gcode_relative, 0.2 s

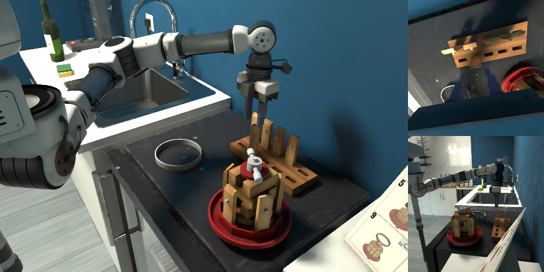R 776 -45 151, 0 0 -100, -12 -99 0, 40. Base. Camera 175 -510 568, 56 63 -54, 75 -67 0

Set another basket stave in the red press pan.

G91 G1 X0.6 Y-0.8 Z-6.1
